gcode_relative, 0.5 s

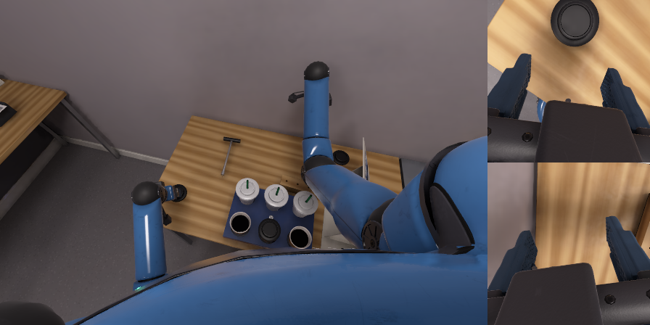R 580 -451 263, -7 -31 -95, -97 23 0, 76. L 453 196 140, 34 0 -94, 0 -100 0, 77. Base. Head -14 60. Camera 95 -16 916, 48 -12 -87, -25 -97 0

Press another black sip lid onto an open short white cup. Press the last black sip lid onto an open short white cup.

T1 G91 G1 X0.2 Y0.0 Z-46.4
T2 G91 G1 X0.1 Y0.0 Z-46.3
